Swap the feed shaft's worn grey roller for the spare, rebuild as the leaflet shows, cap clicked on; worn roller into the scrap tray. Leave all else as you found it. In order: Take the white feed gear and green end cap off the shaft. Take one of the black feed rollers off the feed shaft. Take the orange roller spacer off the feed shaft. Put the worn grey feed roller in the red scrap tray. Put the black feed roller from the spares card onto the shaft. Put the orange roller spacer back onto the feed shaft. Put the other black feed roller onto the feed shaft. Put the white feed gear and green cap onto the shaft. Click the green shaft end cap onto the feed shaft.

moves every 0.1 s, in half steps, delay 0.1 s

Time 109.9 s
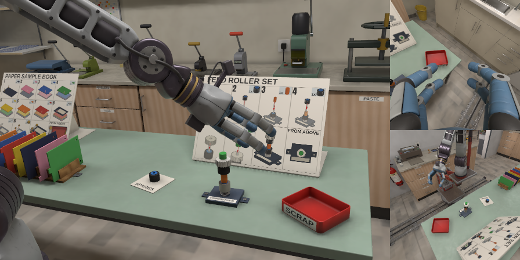C521 R523570419574566511531480407056t518461647i518533647m482533647r482467647e397480399

R477492581500490523500t500505499i500490498m500490498r500510498
R471490598498488527500t500515496i500475493m500475493r500525493
R469490604500488528500t500502500i500499500m500499500r500501500
R470492606500488528500i500507501m500507501r500493501
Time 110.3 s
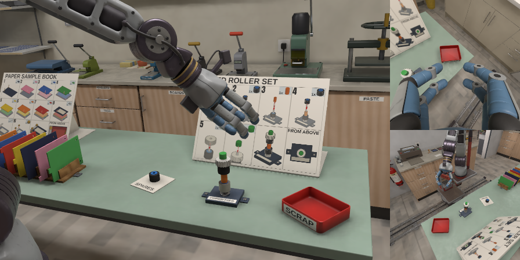C521 R518569436562577515541484410029t518473645i518518644m482518644r482482644e397480400

R470492604500488528500
R470490604500488528500
R470490604500488528500t500499500
R473492597499490525500
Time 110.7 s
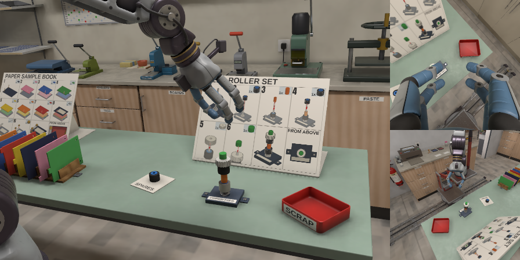C521 R511567457546587518550492414044t518470647i518530646m482530646r482470646e403481403

R476494583500490523500
R483494562500492517500
R489496541502494511500
R494498521502498507500
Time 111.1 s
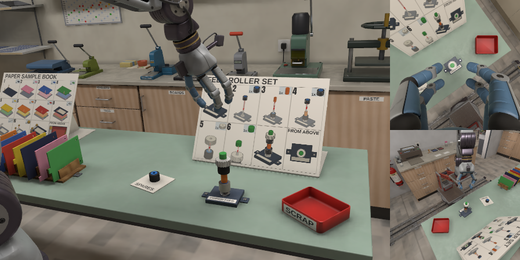C521 R506566473532593519555498417045t518469647i518530646m482530646r482470646e410482409

R499500508
R501500503
hold
hold
R500502500
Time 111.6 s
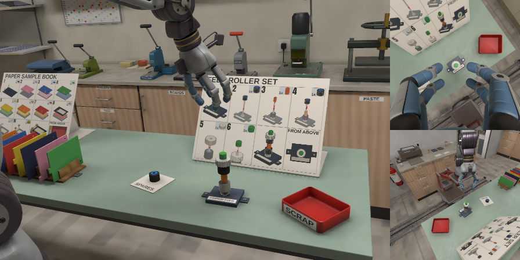C521 R506566474530593520556500417045t518469647i518530646m482530646r482470646e412482410

R502510501e499510502
R501524503e500524504
R501542503e500538506
R500552500e500542506
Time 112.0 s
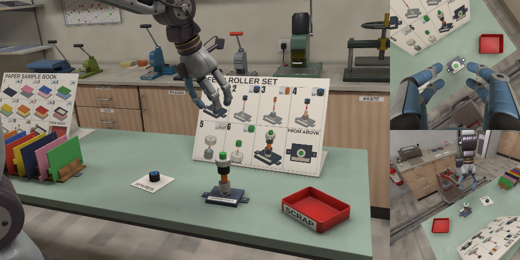C521 R506569475530593520556500417045t518469647i518530646m482530646r482470646e412484411

R500556500e500544506
R500548500e498542506
R500546500e499542504
R501540498e497542503
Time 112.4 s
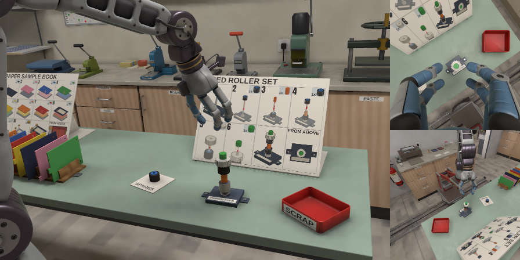C521 R506580475530593520556500417045t518469647i518530646m482530646r482470646e412493412

R498542499e497542503
R498542499e497542503
R498540499e497542501
R501528498e496538500
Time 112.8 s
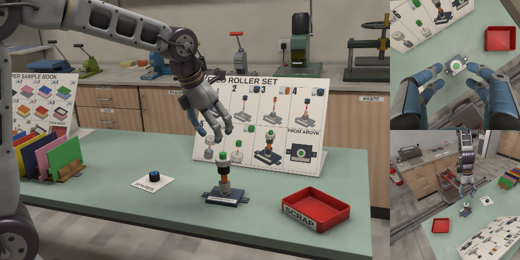C521 R506588475530593520556500417045t518469647i518530646m482530646r482470646e411501413

hold
R501502498
hold
hold
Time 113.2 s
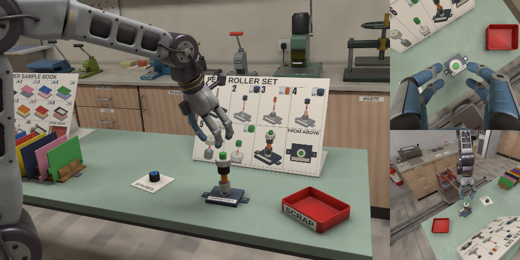C521 R506591474530593520556500417045t518469647i518530646m482530646r482470646e410506413

hold
R502504501497500503500
R504506501495500509500
R509512505491500513500
R510516506486502518500
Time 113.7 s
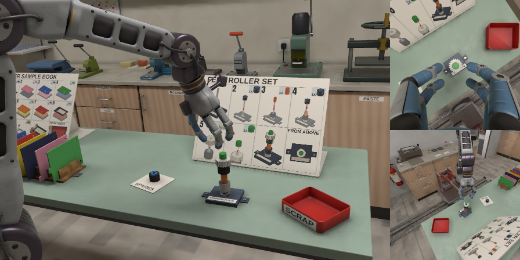C521 R506591474527594518556500417045t518469647i518530646m482530646r482470646e412506414

R512520507485502522500
R512520507484502524500
R512520507484502524500
R510520506486502520500
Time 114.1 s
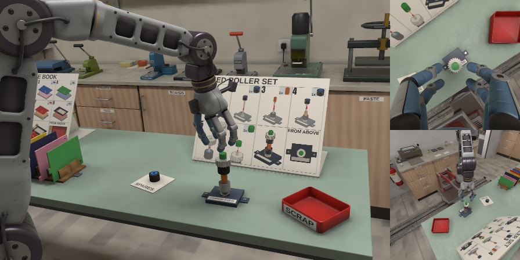C521 R508595475514599509555500416045t518469647i518530646m482530646r482470646e422509420

R509520505489502517500
R507522505493500512500
R506532502495500507500
R504540501
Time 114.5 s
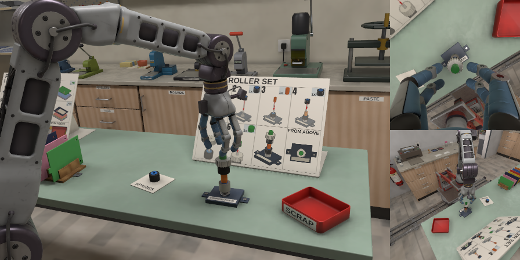C521 R510599476501600501554500416045t518469647i518530646m482530646r482470646e431513426

R502542501
R502534501
R500518500
R500506500
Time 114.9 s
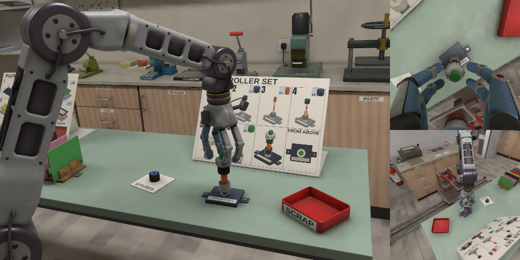C521 R510607476500600499554499416045t518469647i518530646m482530646r482470646e434515428

hold
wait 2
R502502501t500504500i500497500m500497500r500503500
R501504503t500505500i500496500m500496500r500504500
Rt500505500i500496500m500496500r500504500
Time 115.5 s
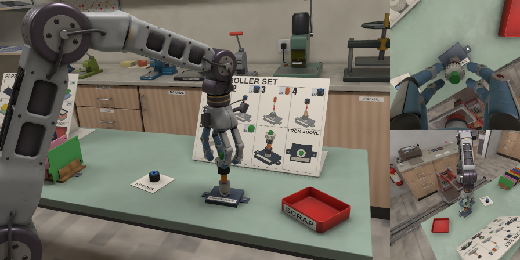C521 R510608476501600500554499416044t518470647i518530646m482530646r482470646e434515428

Rt500505500i500496500m500496500r500504500
Rt500505500i500496500m500496500r500504500
Rt500505500i500496501m500496501r500504501
Rt500505500i500496501m500496501r500504501
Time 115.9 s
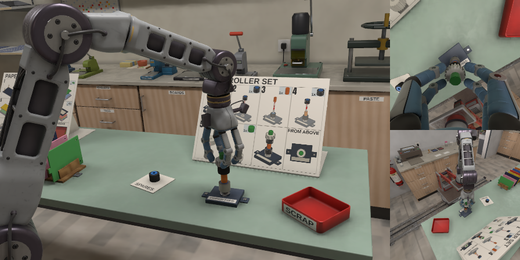C521 R510608477501600500554499416033t518477647i518525646m482525646r482475646e434515428

Rt500505500i500496500m500496500r500504500
Rt500505500i500494500m500494500r500506500
Rt500503500i500494500m500494500r500506500
Rt500500499m500499500r500505500
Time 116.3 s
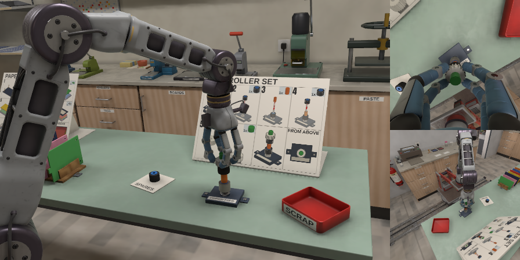C521 R510608477501600500554499416023t518482647i518521647m482521647r482479647e434515428

Rt500502499i500497499m500497499r500502499
Rt500516493i500480491m500480491r500520491
Rt500528487i500464480m500463480r500536480
Rt500534480i500455469m500454469r500545469
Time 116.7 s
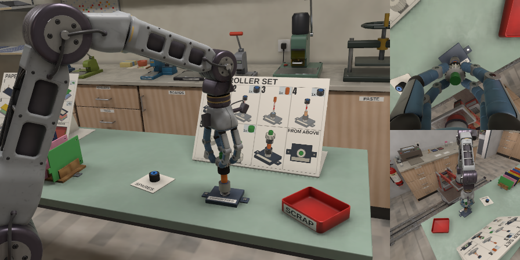C521 R510608477501600500554499416019t519483646i518518647m482519647r482482647e434515428

Rm500456471r500543471
Rt498531481r500542472
Rt497530482i500456471m500458472
hold
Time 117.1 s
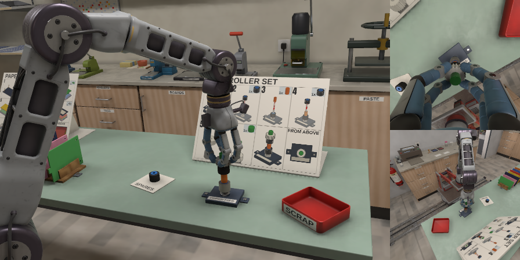C521 R510608477501600500554499416015t520486645i518517646m482516645r482485645e434515428

R500498500
R500494500
R500488500
R500482500
R500482500
R500488500
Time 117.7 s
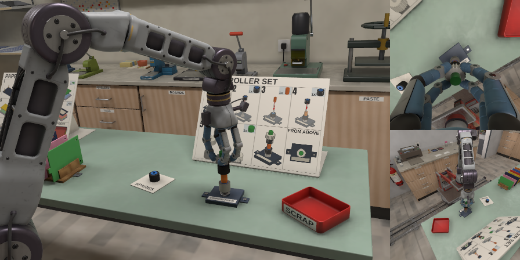C521 R510606477501600500554499416015t520486645i518517646m482516645r482485645e434515428

R500492500
R500494500
hold
hold
